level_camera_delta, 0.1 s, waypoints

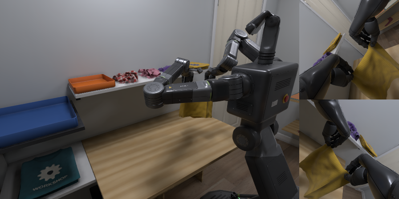R 374 314 1059, 3 96 27, -36 -25 90, 0, tips 17 38 125, 22 54 126, 4 52 127, -13 47 122, -28 48 109. L 246 315 1079, 2 96 28, -53 25 -81, 0, tips 16 -39 123, 22 -53 126, 4 -50 125, -13 -47 122, -27 -49 109. Base. Camera 1493, -2 35 94, 100 5 0

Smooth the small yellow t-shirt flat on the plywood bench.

R510429528512475498499t500519493i498488495m500492496r500500500 L507429499512476498500t501485494i498511495m501504498r500500500 B500500500
